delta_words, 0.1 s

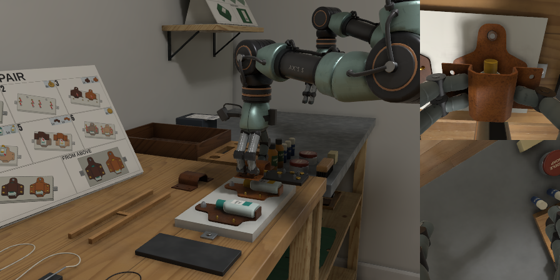R 352 173 1356, 0 100 0, -78 0 -63, 126, tips 0 -75 146, 12 74 147, -12 74 147. L 94 267 880, 0 100 0, 44 0 90, 42, tips 0 31 130, 12 -28 131, -12 -28 131. Base. Camera 326, 0 22 97, 100 0 0

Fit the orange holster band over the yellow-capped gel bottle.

R right 0 L right 15 down 7 near 7 tipaway 0 close 14t500495498i500504499m500503499 B500500500
